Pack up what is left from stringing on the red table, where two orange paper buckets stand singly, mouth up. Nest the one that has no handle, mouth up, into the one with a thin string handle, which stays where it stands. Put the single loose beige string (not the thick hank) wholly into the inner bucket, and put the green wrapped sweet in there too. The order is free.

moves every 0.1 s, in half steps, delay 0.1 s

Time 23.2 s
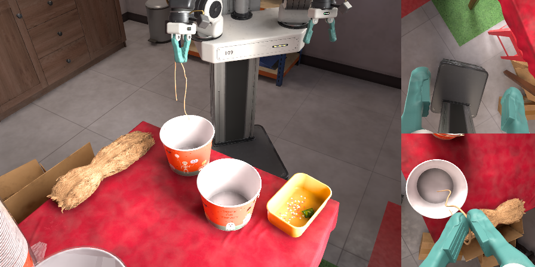C541 R478620461493592461447463423000e496551556 L584628502500596472402495480072e585551590

R501594504513498498500
R499602504514500498500
R501604504517500497500e442522439
R501604504515500497500
R501602504514500498500
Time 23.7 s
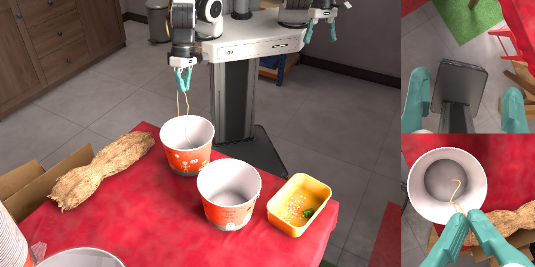C541 R479645462495596473447474419000e484554543 L584628502500596472402495480072e585551591

R503604507514500498500
R501600506514500498500
R501596506514500498500
R499588504513500498500
R499580504511500498500
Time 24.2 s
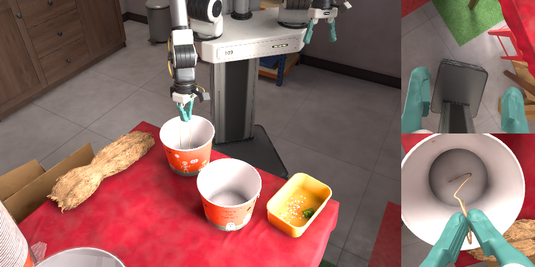C541 R479672462498599486447487416000e475565525 L584628502500596472402495480072e585551591

R499576504511500498500
R501572504511500498500
R501572504510500500500
R499564504508500499500
R500550502506500499500
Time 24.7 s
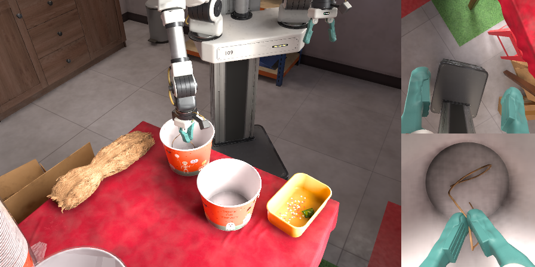C541 R479695463500600498447498415000e472581510 L584628502501596472402495480072e585551591

R502528502
hold
R502498502500500500500
R500496502
hold
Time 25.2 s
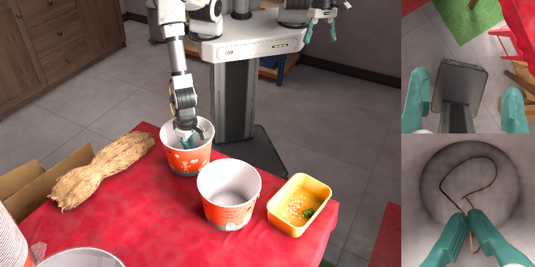C541 R479700463500600500447500415000e472584508 L584628502501596472402495480072e585551591

hold
hold
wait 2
R502498502500500500530
hold
hold
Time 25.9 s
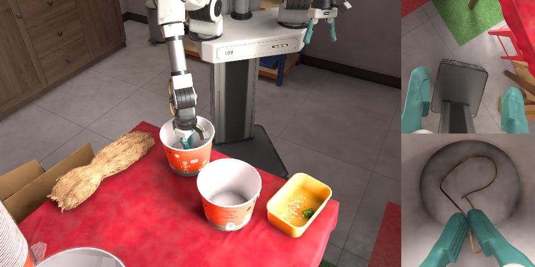C541 R479700463500600500447500415000e472584508 L584628502501596472402495480072e585551591

hold
hold
hold
hold
hold
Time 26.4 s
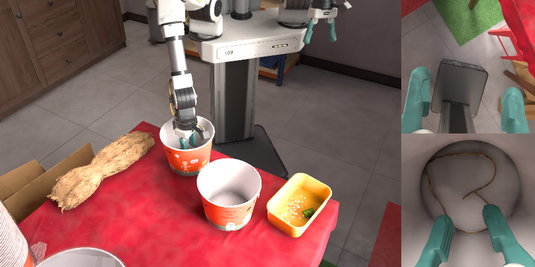C541 R479700463500600500447501415030e472584508 L584628502501596472402495480072e585551591

hold
hold
R500470500
R500440500
R500412502
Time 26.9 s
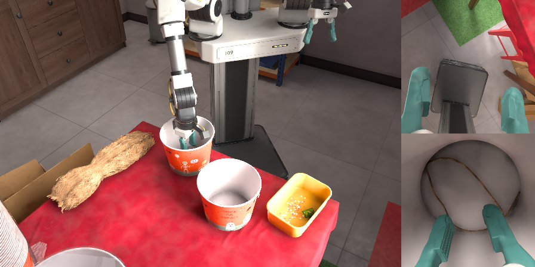C541 R479697463500600500447501415030e472581510 L584628502501596472402495480072e585551591

R503400505500502502496
R512406510495508507500
R525420521490514512500
R540444536485520516500
R551468546481524517500
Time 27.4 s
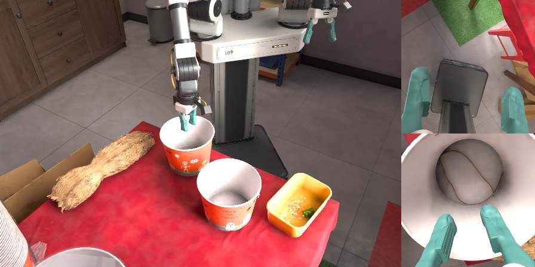C541 R481676465495600496443494418026e477567521 L584628502501596472402495480072e585551590

R554490550478524519500e571466535
R552506548479524517500e567480522
R538522535484518511500
R519532518491512506500
R505526507495506503500
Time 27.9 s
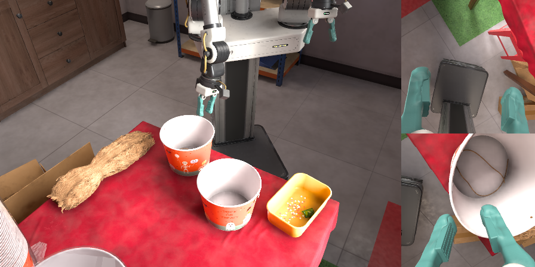C541 R493674476479596481430472434026e494559528 L584628502500596472402495480072e585551590

hold
hold
hold
hold
hold
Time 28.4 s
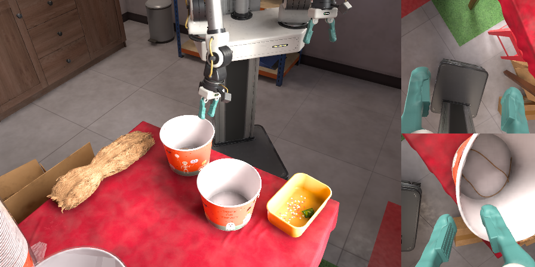C541 R494678477477595480429470436026e497561526 L584628502500596472402495480072e585551590

R500500500
hold
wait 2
R499512504
R497526504
R499528504
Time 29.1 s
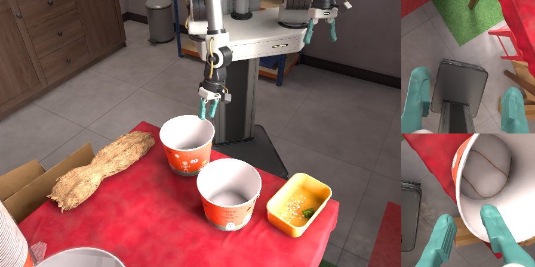C541 R494679476477595480429470436026e498561525 L584628502500596472402495480072e585551590

R500522502500500500474
R500512502
R500504502
R500500502
hold
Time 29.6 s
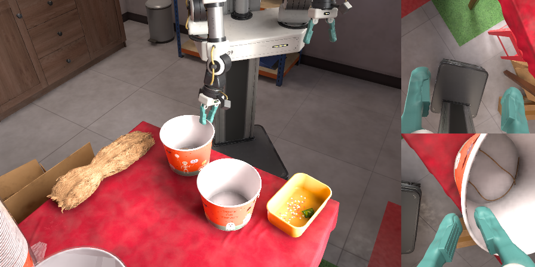C541 R494684477477595480429470436003e500564521 L584628502500596472402495480072e585551590

hold
hold
hold
R502494502
R502474502500498500500
R500448500500496500500
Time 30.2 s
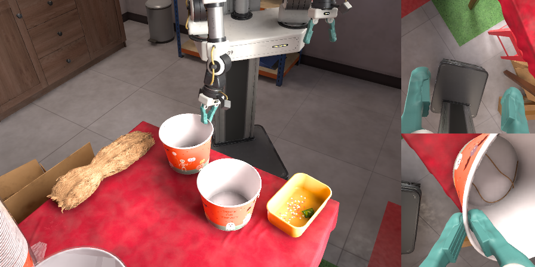C541 R494684477477595480429470436000e500564521 L584628502500596472402495480072e585551590

R503420496500490500500
R505400493500486500500
R509394481500484498500
R516396468502482498500
R525406452502482500500
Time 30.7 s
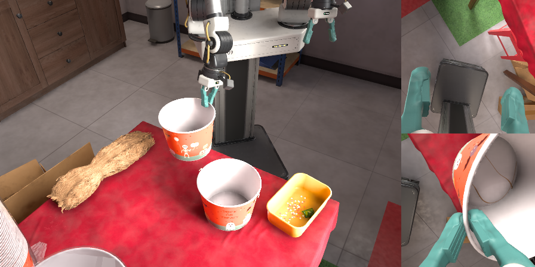C541 R495664475480595478435470430000e494555537 L584628502500596472402495480072e585551590

R532420435500482500500
R539442419500482500500
R543464408498482500500
R546482402498482500500
R548494401498480500500
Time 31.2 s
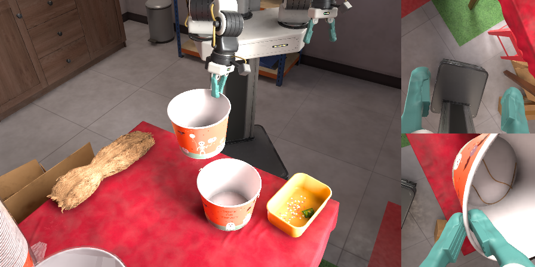C541 R503646457483596476447471420000e494556534 L584628502500596472402495480072e585551591

R548502401498480500500
R547504405496482499500
R538510423496486501500
R526512446496490501500
R513508472496494499500
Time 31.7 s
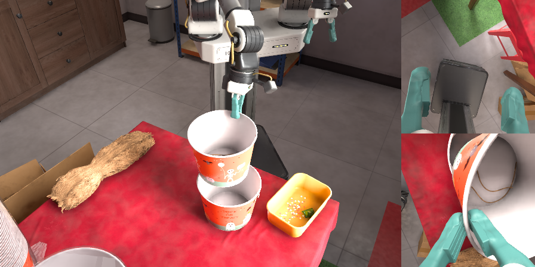C541 R515646432487596474460471413000e496569515 L584628502501596472402495480072e585551591

R506502491
hold
hold
R500524498
R499554496
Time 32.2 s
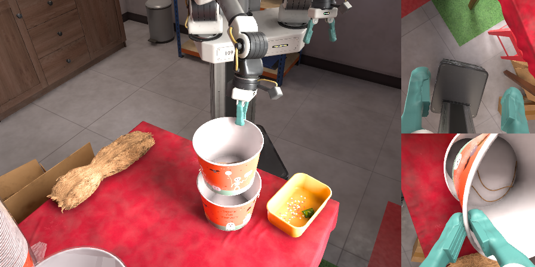C541 R517648429488595472462470412000e497572513 L584628502500596472402495480072e585551591

R498576498e499532473
R498584502
R499586504
R499582504
R500564502
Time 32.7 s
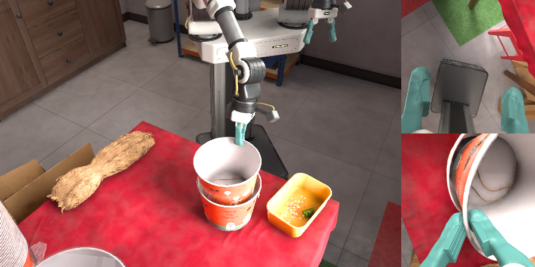C541 R517669428488595473462470412000e498581505 L584628502500596472402495480072e585552591

R500546502
R500534502
R502528502500500500519
R500516502
R500504502
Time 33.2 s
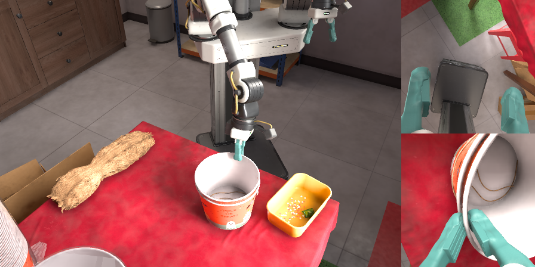C541 R517680428488595473462470412000e499586502 L584628502500596472402495480072e585552591

hold
hold
hold
hold
hold
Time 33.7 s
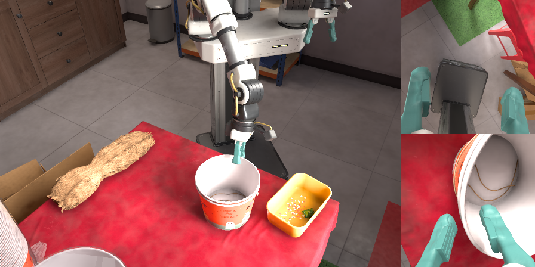C541 R517681428488595473462470412025e499586502 L584628502500596472402495480072e585552591

hold
hold
hold
R500474502
R504448501498502498506
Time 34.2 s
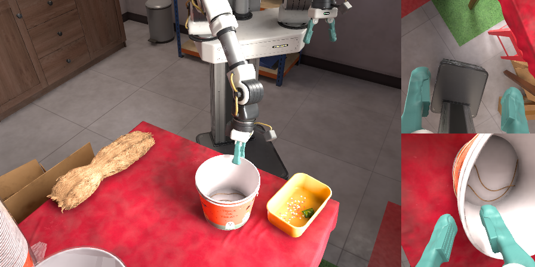C541 R517680428488595473462470412025e499586502 L584628502500596472402495480072e585552591

R517432493494510491500
R535434484491518482513
R555444475490524476500
R568460469490526474508
R577474465490524474500
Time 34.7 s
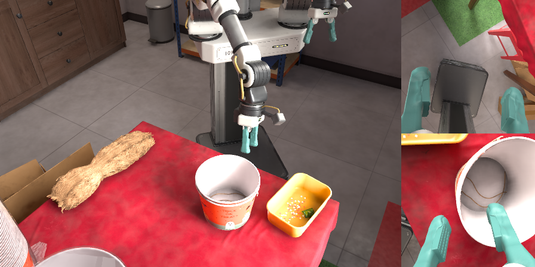C541 R527665423498594467444472422044e500581505 L584628502500596472402495480072e585552591

R580480463488524474506
R579484465490524474500
R581486466491524472500
R579490465493524472500
R580490463493522472500
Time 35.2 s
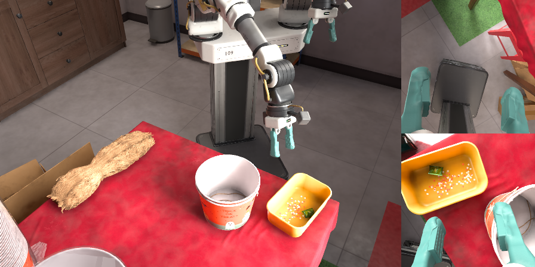C541 R546661414511591460425481437050e507587502 L584628502501596472402495480072e585552591

R577490465493522470500
R575488467493522472500
R564488473494518477500
R546490480495512483500
R524492490498506489500
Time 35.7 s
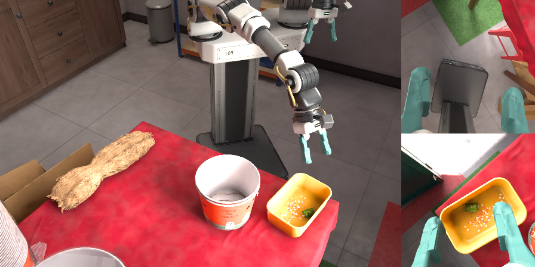C541 R566658405524585452412498453050e518603499 L584628502500596472402495480072e585552591

R507496497
hold
hold
hold
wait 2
R497498504
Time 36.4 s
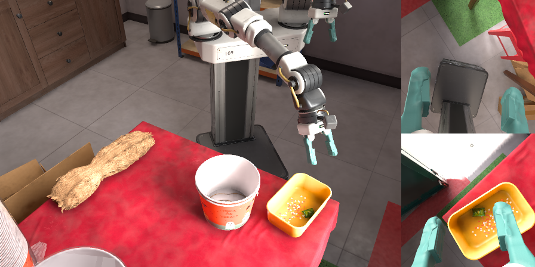C541 R567658404525584452411500454050e518605499 L584628502500596472402495480072e585552591

hold
hold
hold
R499500504 L500502502
R499508504e496512497 L500510502e502510498
R500520502e498526498 L500520502e502522498
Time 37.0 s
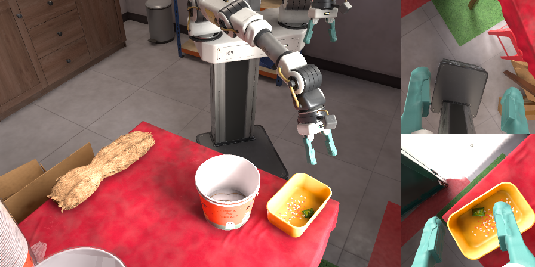C541 R567658405525584452411500454050e518605499 L584629502500596472402495480072e585552591

R500534502e500538500 L500532502e500534498
R500542502e500544500 L500542502e499540496
R498552502e500548498 L499552504e499542494
R498546502e500546500 L498548502e499540496
R500540502e500542500 L498542502e498540498
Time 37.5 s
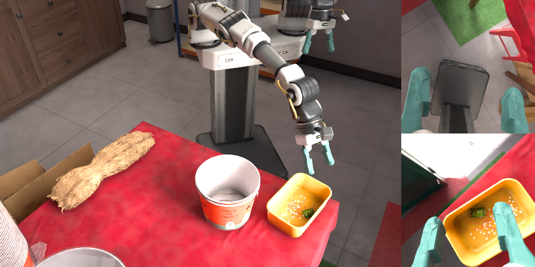C541 R567668405525584452411500454050e518614499 L584638502500596472402495480072e585560590

R499534504e500540500 L500536502e500542500
R499536504e500542500 L500538502e500542500
R500540502e500544500 L500540502e500542498
R500540502e500544500 L500540502e500542498
R500538502e500544500 L500538502e500542498
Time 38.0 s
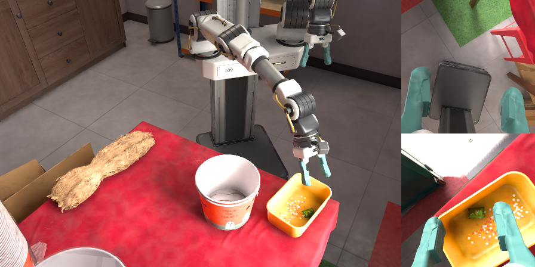C541 R567679405525584452411500454050e518625499 L584649502500596472402495480072e585571590

R498540502e500544500 L500540502e500542498
R498540502e500544500 L498540502e498542498
R500540502e500544500 L498540502e498542498
R500538502e500542500 L500538502e500542500
R500538502e500542500 L500540502e500542498
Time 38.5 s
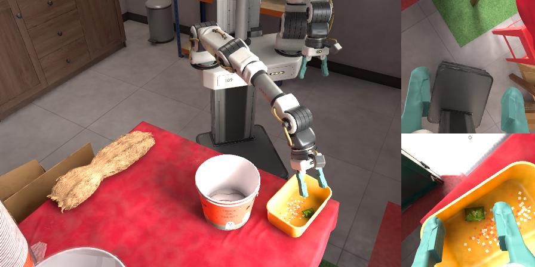C541 R567691405525584452411500454050e518638499 L584661502500596472402495480072e585584590

R500538502e500542500 L500540502e500542498
R500540502e500542500 L500540502e500542498
R500536502e500542500 L500536502e500542500
R500526502e500536500 L498526502e499542504
R498514502e500524502 L498514502e500530502
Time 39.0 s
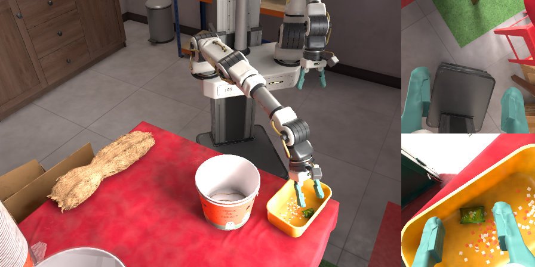C541 R567702405525584452411500454050e518648499 L584672502500596472402495480072e585595591

hold
L500500502
hold
hold
hold
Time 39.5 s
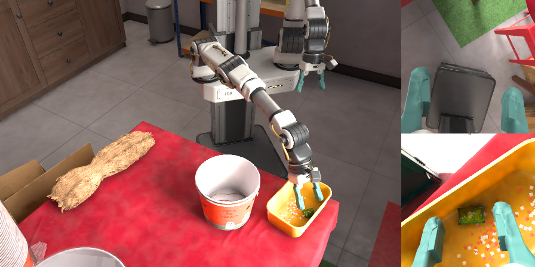C541 R567703405525584452411500454050e518650499 L584673502500596472402495480072e585596591

R500512502498494500500
R502526502498488498500
R502538500
R500540502500496500500
R500532502
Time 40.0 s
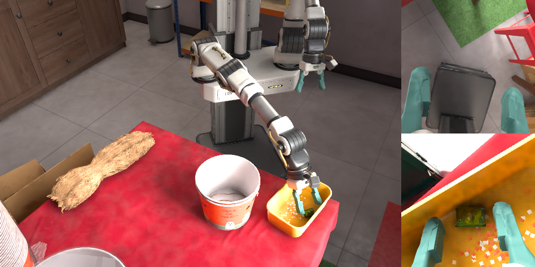C541 R567709404528584453414500449050e517652498 L584673502500596472402495480072e585596591

R498524502
R498510502
hold
hold
R500500502500500500483
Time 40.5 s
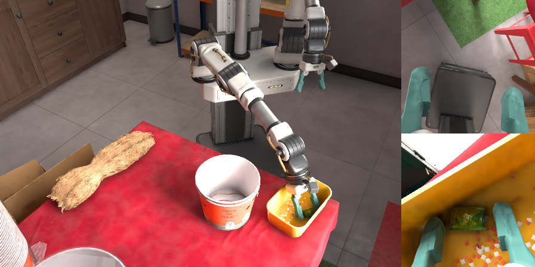C541 R567713404528584453414500449050e518655498 L584673502500596472402495480072e585596591

hold
hold
hold
hold
hold
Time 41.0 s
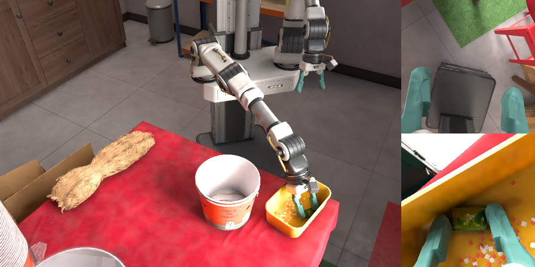C541 R567713404528584453414500449036e518656498 L584673502500596472402495480072e585596591

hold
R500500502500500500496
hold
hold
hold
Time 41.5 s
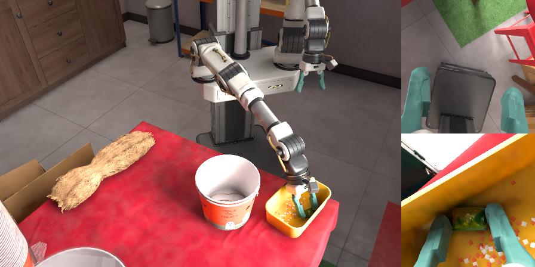C541 R567713404528584453414500449036e518656498 L584673502500596472402495480072e585596591

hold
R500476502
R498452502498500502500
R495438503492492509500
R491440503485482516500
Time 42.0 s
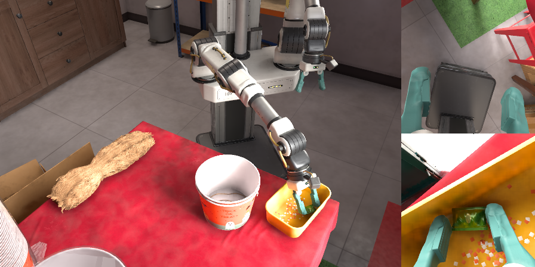C541 R567707404527583452414498448036e517653498 L584673502500596472402495480072e585596591

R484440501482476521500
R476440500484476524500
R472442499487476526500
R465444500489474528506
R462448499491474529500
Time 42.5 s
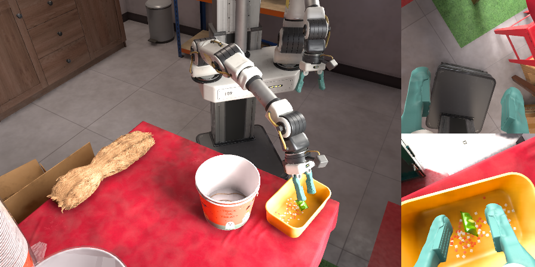C541 R561691404521581446433471432032e513638501 L584673502500596472402495480072e585596591

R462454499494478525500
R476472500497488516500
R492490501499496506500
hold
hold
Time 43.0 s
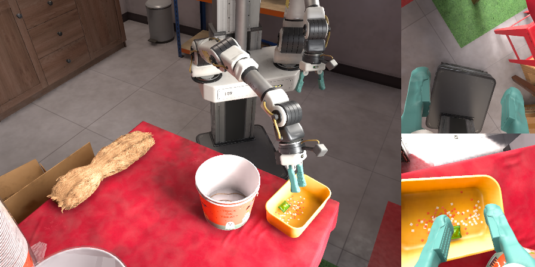C541 R556685404516582445444462426033e512635502 L584673502500596472402495480072e585596591

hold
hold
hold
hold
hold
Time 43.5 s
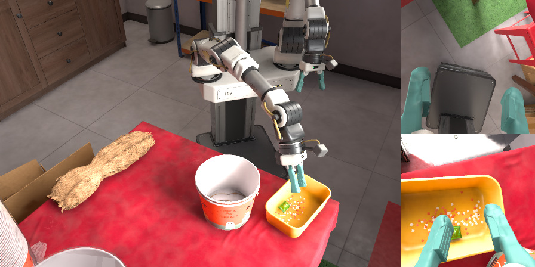C541 R556685404516582445444462426033e512635502 L584673502500596472402495480072e585596591

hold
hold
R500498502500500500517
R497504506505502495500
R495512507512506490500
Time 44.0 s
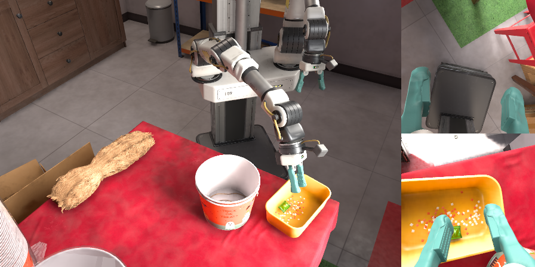C541 R556685404517583446443463426040e512636502 L584673502500596472402495480072e585596591

R494522511519510485500
R494526513522512481500
R491532515524514480500
R491536515524514480500
R493548515522512481500
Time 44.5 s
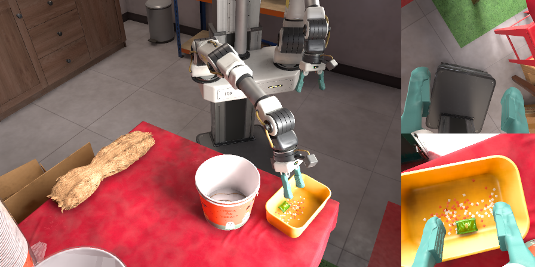C541 R554693407525588461431488428050e509641499 L584673502500596472402495480072e585596591

R494556511519512483500
R497554508512508490500
R497544504505502497500
R497524504
hold
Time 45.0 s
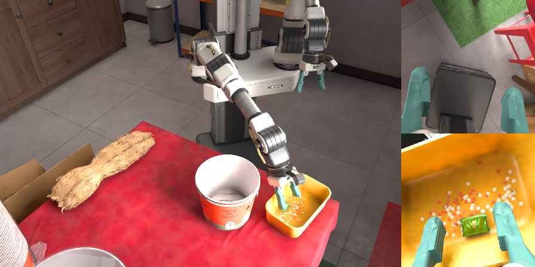C541 R553705408530590468427500432050e507647497 L584673502500596472402495480072e585596591

hold
hold
hold
hold
hold
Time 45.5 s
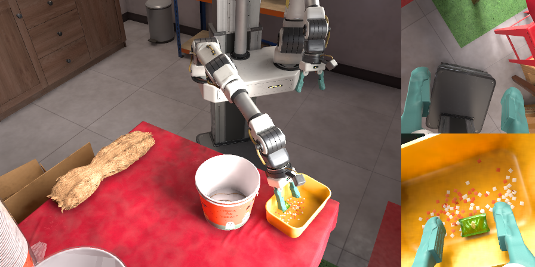C541 R553706408530590467427500431050e507647497 L584673502500596472402495480072e585596591

hold
hold
hold
hold
hold
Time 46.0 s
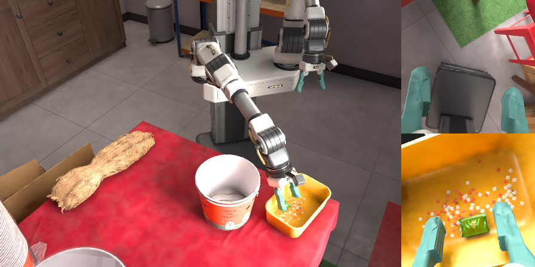C541 R553706408530590467427500431050e507647497 L584673502500596472402495480072e585596591

hold
R500512502504500503500
R499524504506500503500
R497528504504500503500
R497524504502500502500
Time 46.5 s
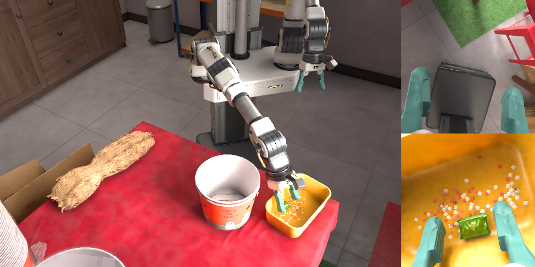C541 R553709408529591470427501431050e509650496 L584673502500596472402495480072e585596591

R500522502
R500516502
R500508502
hold
hold
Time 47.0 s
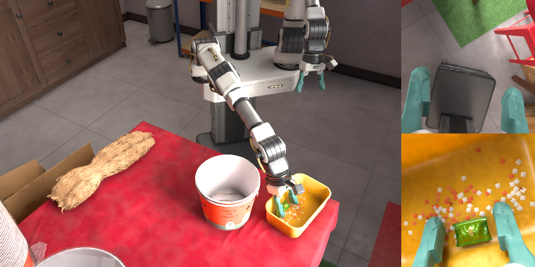C541 R553713408528591470427500431050e509653496 L584673502500596472402495480072e585596591

R500500502500500500490
R500500502500500500490
R500500502500500500490
hold
hold
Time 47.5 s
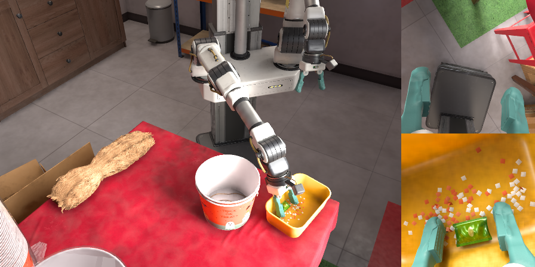C541 R553713408528591470427500431041e509653496 L584673502500596472402495480072e585596591

R500500502500500500492
hold
hold
hold
hold
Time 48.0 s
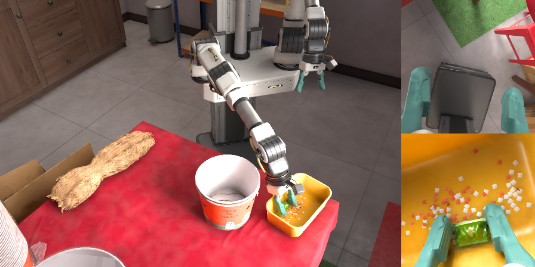C541 R553713408528591470427500431034e509653496 L584673502500596472402495480072e585596591

hold
hold
hold
hold
hold
